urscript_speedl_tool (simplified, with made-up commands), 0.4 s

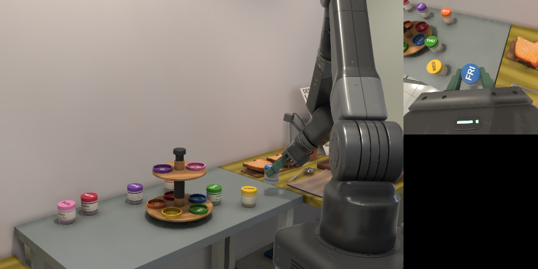R 215 437 1312, -66 71 25, 36 0 93, 41. Camera 1309, 0 24 97, 100 -1 0

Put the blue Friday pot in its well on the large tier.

speedl(in_tool([0.151, -0.106, 0.019, 0.50, -0.01, -0.50]), a=5)
rq_move(166)
